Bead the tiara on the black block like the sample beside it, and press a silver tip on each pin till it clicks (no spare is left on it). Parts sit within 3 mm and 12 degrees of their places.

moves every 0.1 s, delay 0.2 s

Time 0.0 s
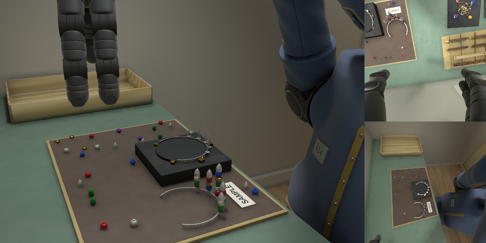C522 R474527363500600500522500402152t500408677i515590678m485590678e544459456

R501499500
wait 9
B498497500
B492488500
B485476500
B478464500
B472456500
B468450500
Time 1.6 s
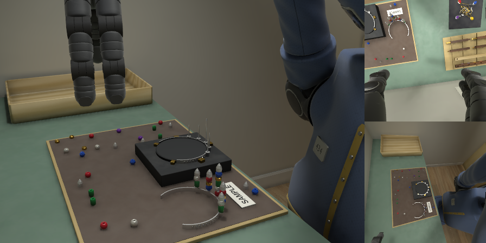C522 R476527367500600501522500402152t500408677i515590678m485590678e546458462

B466447500
B467448500
B470452500
B474458500
B480468500
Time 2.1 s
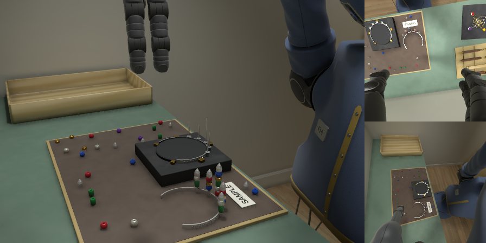C522 R486527397500600500522500402152t500408677i515590678m485590678e556459490

B487479500
hold
hold
hold
hold
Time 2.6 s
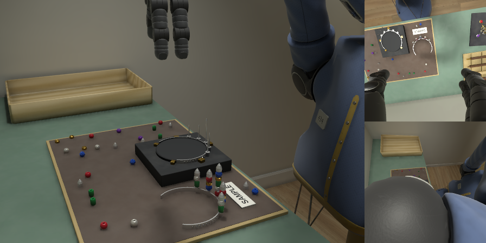C522 R492527413500600500522500402152t500408677i515590678m485590678e561459506

hold
hold
hold
R501500500500499500500t500501500i500499500m500499500
R502501502500496500500t500509500i500491500m500491500
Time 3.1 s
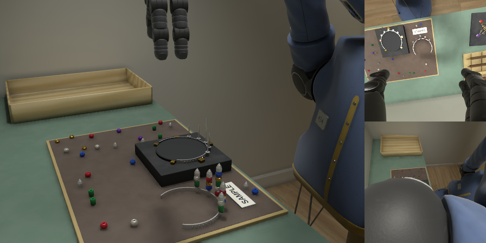C522 R492527413500600500522500402152t500408677i515590678m485590678e561459506

R503503505500492500500t500512500i500488500m500488500
R503507509500487500500t500511499i500489499m500489499
R504510511500484500500t500508499i500490499m500490499
R504512513500482500500t500506500i500489500m500489500
R504512514500481500500t500506500i500488500m500488500
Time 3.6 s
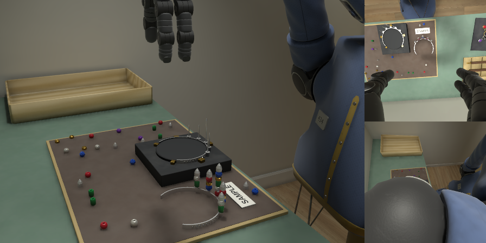C522 R492529415500600500532500405135t500420677i515578678m485578678e560458510

R504512514500481500500t500506500i500488500m500488500
R504512514500482500500t500507500i500488500m500488500
R504512514499482500500t500508500i500488500m500488500
R504512514499482500500t500509500i500488500m500488500
R504512514500481500500t500509500i500488497m500488497
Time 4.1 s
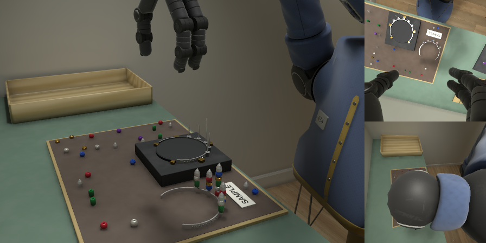C522 R493535421500600500559500420110t500430677i515562678m485562678e557455522

R504511513500481500500t500509500i500488491m500488491
R504512512500482500500t500510500i500487484m500487484
R504512513500482500500t500510500i500488486m500488486e490502516
R504512513500482500500t500511494i500489491m500489491e489503516
R503512513500482500500t500512488i500490497m500490497e488503516
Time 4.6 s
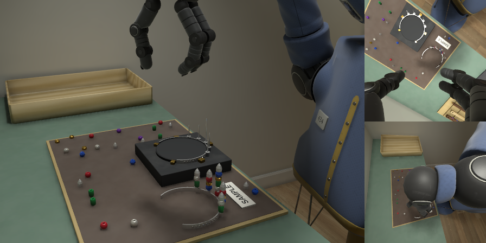C522 R495543430500600500585500447072t500445677i515539669m485539669e555454533

R503512513500482500500t500512484i500488499m500488499e488504516
R504512513500481500500t500512488i500495500m500495500e490503515
R504512514500481500500t500509493i500495500m500495500e495501514
R505512513500482500500t500507498i500496500m500496500e492502514
R504512513500482500500t500505500e487505516
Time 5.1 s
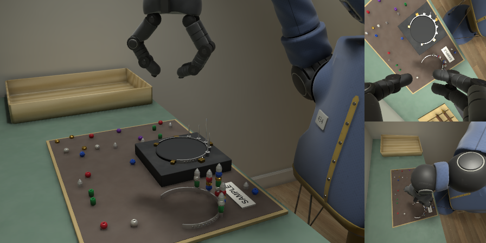C522 R496550437500600499598500478036t500465661i515523660m485523660e549455542

R503512513500482500500t500505500e490505514
R503512514500482500500t500507500e495503513
R505512514500481500500e492504514
R505512513500481500500t500502500e487506515
R503513513500482500500t500501499i500498499m500498499e489505514
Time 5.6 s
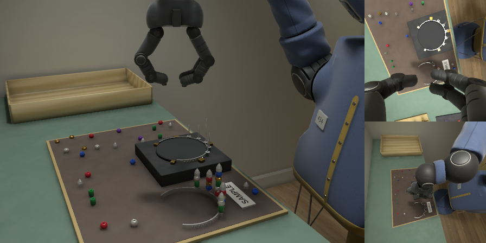C522 R497557445500600499599500512022t500475659i515519660m485519660e546456551

R503512513501482500500t500502500i500500501m500500501e495503512
R504511513500482501500t500502500i500499500m500499500e492505513
R504511512500483500500i500501500m500501500e487509514
R503509510500485500500e489507511
R502507507500489500500i500501500m500501500
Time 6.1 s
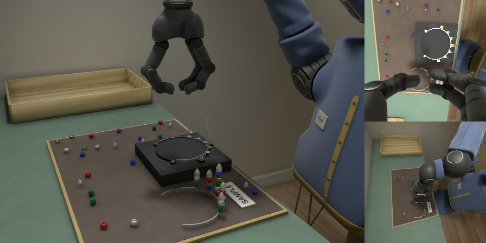C522 R499564452500600500590500544017t500479658i515518660m485518660e542459558

R503503503500493500500
hold
R501499500501499500500
hold
hold
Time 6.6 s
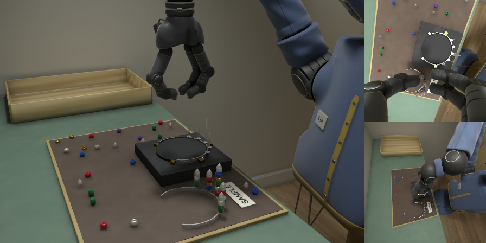C522 R499567455500600499580500559017t500479658i515519660m485519660e539460562

hold
hold
R502498499
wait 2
R502499499
hold
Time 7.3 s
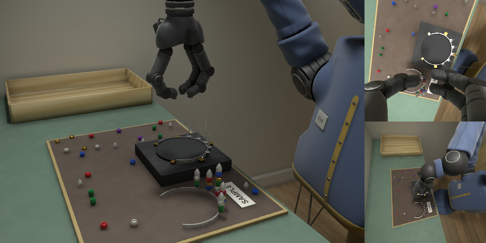C522 R499567455500600500580500560017t500479658i515519660m485519660e540460562

hold
R499498507
R497497515
R495503528499498500500e491508527
R492510537500496500500e483515537
R490517542500494500500
R490520541500493500500
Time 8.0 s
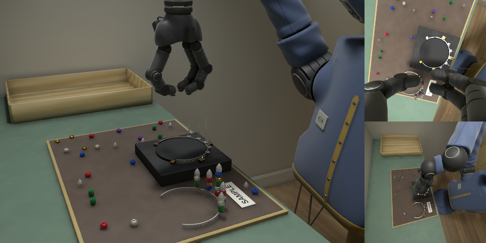C522 R498567462500600500580500561017t500479658i515519660m485519660e539461568

R492523540501492501500e483520537
R492524539501492501500e481523536
R491527539501492500500e487519534
R492528538501492500500e494515530
R493529535501492500500e486523531
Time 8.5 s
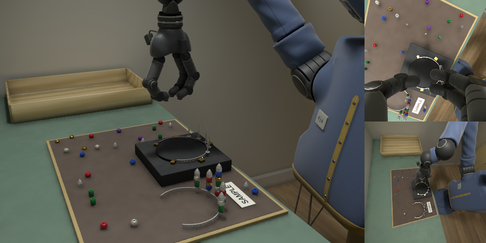C522 R492579484500600499571501570017t500479658i515519660m485519660e531471588

R493532533500492500500e479531533
R493536530500492500500e481530529
R494538526501492501500e486524521
R497535518501493501500e488519513
R498530511500494500500e489515509
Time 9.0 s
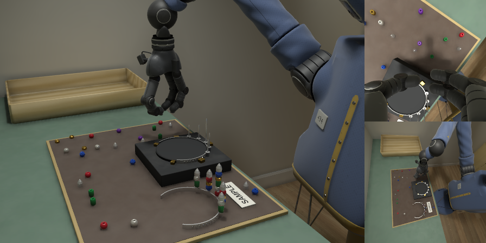C522 R488596503501600499560500580017t500479658i515519660m485519660e524483605

R500522505500495500500e491511504
R501514502500497501500
R501505500
R501500500
hold
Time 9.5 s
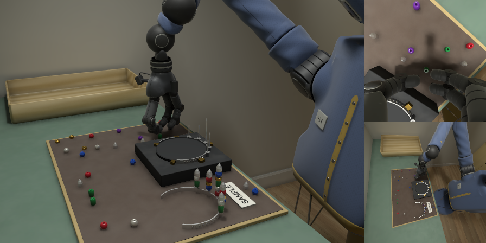C522 R486611509500600499552500586017t500479658i515519660m485519660e519490609

hold
R501500499
R501502499
R501504500
R501505500
R502505500
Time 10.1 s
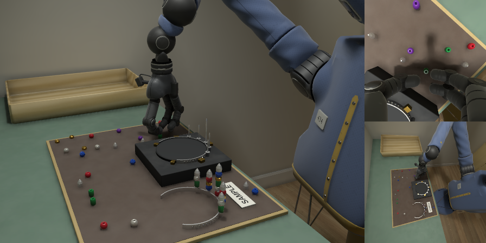C522 R486611509500600499552501586017t500479658i515519660m485519660e518490609

R502504500
R501504500
R501505499
R501505499
R501505499
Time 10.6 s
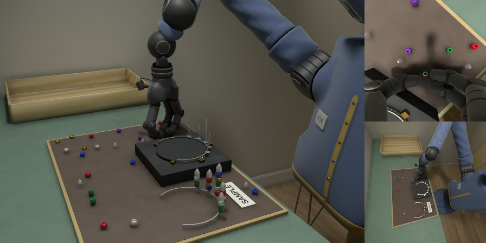C522 R486615509500600499552501586017t500479658i515519660m485519660e517492609

R501504500
R501504500
R501504499
R501505499
R501499500
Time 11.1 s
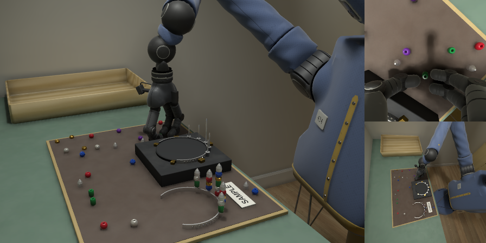C522 R486618509500600499552501586017t500479658i515519660m485519660e515493609

R501498500i500500501m500500501
hold
hold
hold
hold
Rt500505500i500495500m500495500
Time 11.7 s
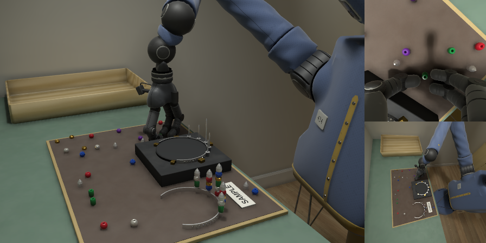C522 R486618509500600499552501586017t500479658i515519660m485519660e515494609

R500499499
Rt500504500i500495500m500495500
Rt500503500i500495500m500495500
Rt500503500i500495500m500495500
Rt500503500i500495500m500495500
Rt500498500i500501500m500495500
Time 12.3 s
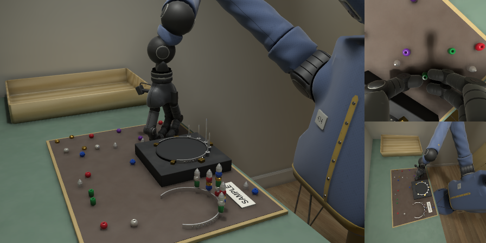C522 R486618509500600499552501586007t500484658i515514660m485514660e515494609

Rt500500499i500499499m500500499
Rt500503498i500497498m500500499
Rt500505498m500499499
R501498499m500499499
R502491499i500495498m500498499
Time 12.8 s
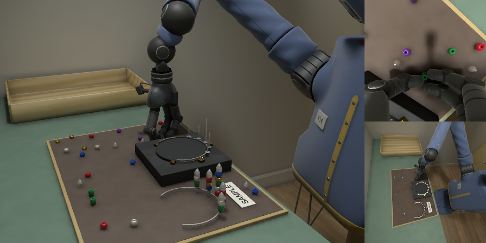C522 R486618509500600499552501586003t500486658i515513660m485509659e515494609

R503482498500499500500
R508470494501496500500
R514463488501493500500e515481494
R521462482500489500500e517478491
R526465478500486500500e516479489
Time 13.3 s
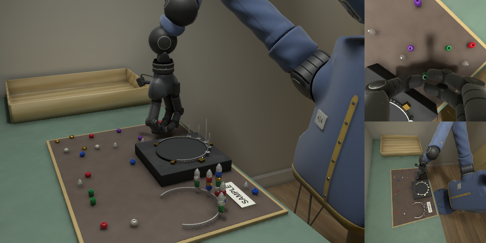C522 R488609508500600500548500588001t500486658i515512660m485507658e518491609

R529469476500485500500e513481487
R531473475500484499500e511484485
R530482476500485499500
R526490479500487499500
R517499486500491499500
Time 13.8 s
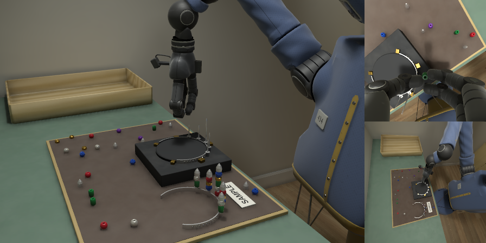C522 R502593496500600500524500597001t500486658i515512660m485507658e527479602

R509504492500494499500
R504504497
R502501499
hold
hold
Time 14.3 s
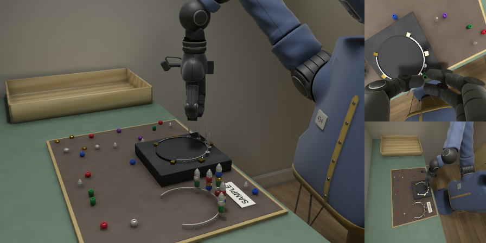C522 R508593491500600500512500599001t500486658i515512660m485507658e527477597

hold
hold
R501499499
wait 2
R499505498
R498511498
R498511499
R500507499
R501505499e498502500
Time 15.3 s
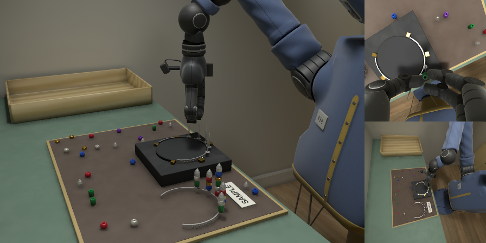C522 R508596491501600500512500599001t500486658i515512660m485507658e525478596

R502506499
R502506499
R501508500
R501512500
R501514499
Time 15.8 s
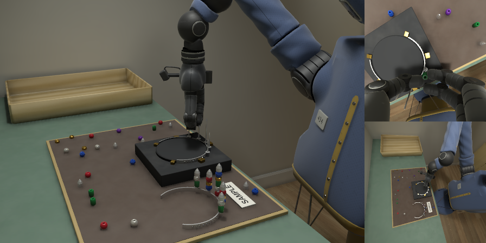C522 R507600490501600500512500599001t500486658i515512660m485507658e523479596

R501512499
R501507499
R501503500
hold
hold
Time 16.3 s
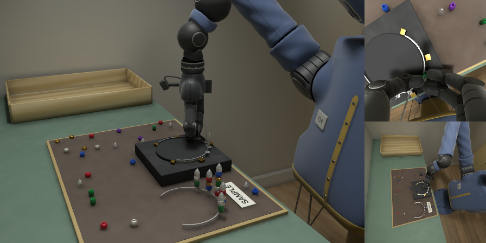C522 R507606490501600500512500599001t500486658i515512660m485507658e519482594

hold
R501499499t500502499i500497499
R501500499t500501500i500499500
R501499499t500498500i500501500m500502500
R501496499t500497500i500503500m500503500
R501488499t500496499i500504499m500505500e507494504
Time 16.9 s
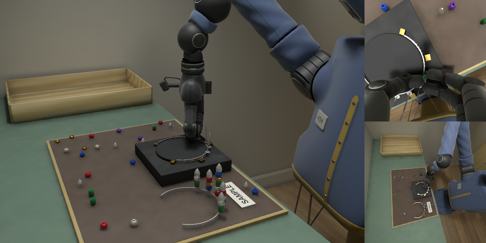C522 R507607491501600500512500599001t500486658i515513660m485507658e519483594

R500478499t500494500i500506500m500509501
R496465500t500496500i500504500m500508501
R488458500m500506501
R471464500m500503501e512490501
R456478500e503495494
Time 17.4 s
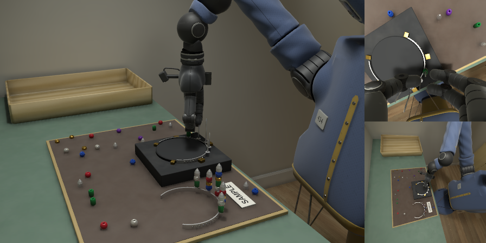C522 R507601490501600500512500599013t500480658i515518660m485514659e523479596

R447494500t500500501e493502489
R445504501e486507487
R445511501e482510486
R447515501e480512485
R448520500e478514484
